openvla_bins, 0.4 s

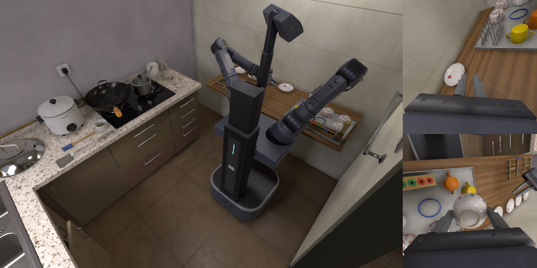R 766 -241 1403, -34 32 89, -56 -83 8, 80. L 571 -386 1631, 84 36 40, -31 93 -19, 16. Base. Camera 1782, -3 -70 -72

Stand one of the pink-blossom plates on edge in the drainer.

161 165 126 85 162 105 172 145 130 151 175 104 152 37 128 128 128
